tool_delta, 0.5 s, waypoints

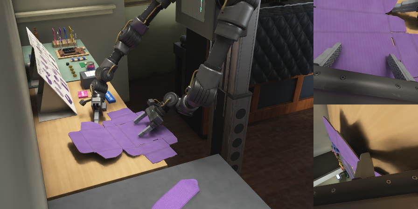R -303 848 1362, 2 53 -85, -3 85 53, 0. L -95 850 1330, -78 60 -17, -23 -3 97, 107. Base. Camera 1650, 0 48 88, 100 1 0

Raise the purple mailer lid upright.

R498490491505497491500 L492499506504498502501 B500500500
